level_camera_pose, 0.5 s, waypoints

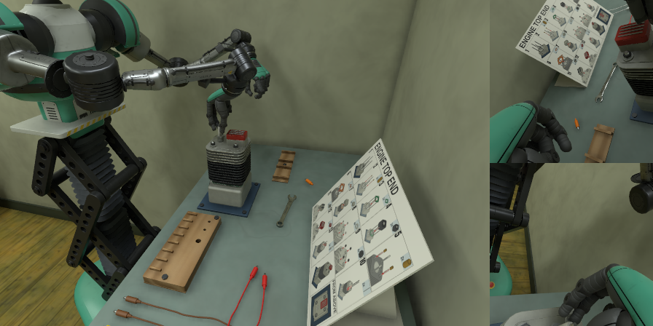R -82 326 797, 0 100 0, -60 0 80, 17, tips 15 31 124, 24 63 126, 7 63 125, -10 41 66, -21 39 59. L 30 304 1018, 0 100 2, -56 -2 83, 10, tips 18 -29 106, 18 -64 108, 7 -44 74, -10 -40 66, -21 -39 59. Base. Camera 582, -1 49 87, 100 1 0
R479582449500600500440500580017t500500500i500500500m500500500r500500500l500500500 L508576505500600502444498583010t500500500i500500500m500500500r500500500l500500500 B500500500

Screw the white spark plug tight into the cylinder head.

R480582449500600500440500580017t499500500l501500500 Lt500501500
